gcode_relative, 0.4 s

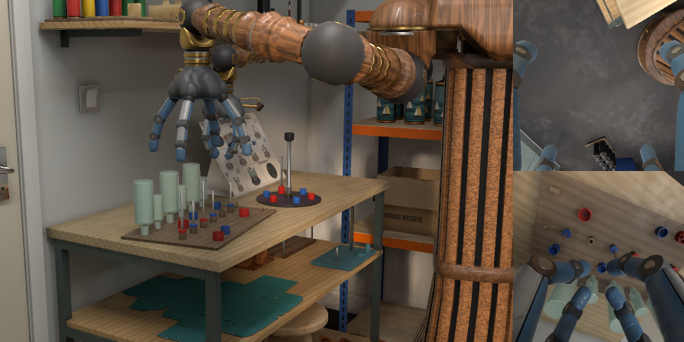R 628 -82 1036, 3 2 -100, 51 86 3, 37, tips 0 -28 179, 28 0 179, 0 28 179, -28 0 179. L 503 447 1135, 0 0 -100, 0 -100 0, 195, tips 0 110 179, 110 0 179, 0 -110 179, -110 0 179. Base. Camera -25 1847 1357, 27 -95 -18, -96 -27 0

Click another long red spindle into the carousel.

T1 G91 G1 X15.2 Y81.6 Z-16.9 A-1.3 B1.1 C-1.0 S37.0
